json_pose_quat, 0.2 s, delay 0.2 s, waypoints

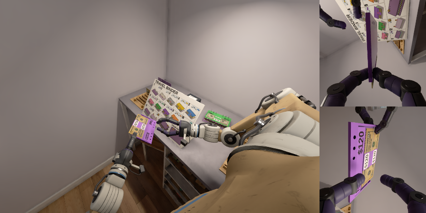R 378 -311 228, 81 58 -7, 11 -2 99, 24, tips 0 -21 145, 0 20 146. L 406 -184 229, 66 -74 -8, 27 33 -91, 0, tips 0 5 145, 0 -7 146. Base. Head -40 39. Camera 79 -59 668, 59 -50 -63, -65 -76 0
{"right": {"position": [0.378, -0.311, 0.228], "rotation": [0.286, 0.361, 0.637, 0.618], "gripper": 0.024, "thumb": [0.000, -0.021, 0.145], "index": [0.000, 0.020, 0.146]}, "left": {"position": [0.406, -0.184, 0.229], "rotation": [0.372, -0.108, 0.726, -0.568], "gripper": 0.000, "thumb": [0.000, 0.005, 0.145], "index": [0.000, -0.007, 0.146]}, "base": [0.000, 0.000, 0.000], "head": [-0.701, 0.681]}

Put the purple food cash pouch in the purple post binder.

{"right": {"position": [0.384, -0.295, 0.234], "rotation": [0.221, 0.360, 0.712, 0.562], "gripper": 0.023}, "left": {"position": [0.406, -0.185, 0.229], "rotation": [0.567, 0.189, 0.710, -0.373], "thumb": [0.000, -0.023, 0.125], "index": [0.000, 0.035, 0.112]}, "head": [-0.699, 0.681]}
